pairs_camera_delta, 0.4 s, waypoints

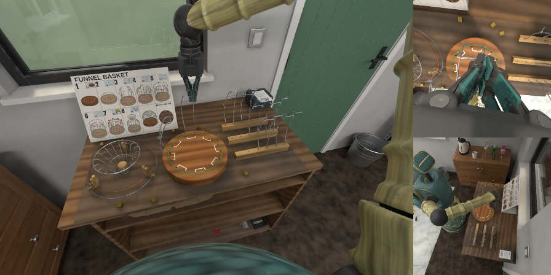R -53 -162 662, -1 71 70, 100 -3 4, 1. Base. Head -9 44. Camera 1459, 0 -71 -70

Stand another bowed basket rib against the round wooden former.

position x=+1 y=+17 z=+16 grip=-1 | base forward=+0 left=+0 turn_left=+0.0
